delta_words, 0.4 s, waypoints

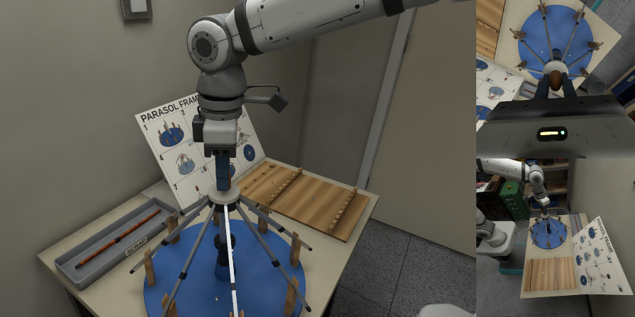R -23 290 430, 1 100 0, -1 0 -100, 25. Base. Camera 537, 0 50 86, 100 -1 0

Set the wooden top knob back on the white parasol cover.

R right 1 down 1 near 1 cw 14 tipleft 1 open 15 B500500500
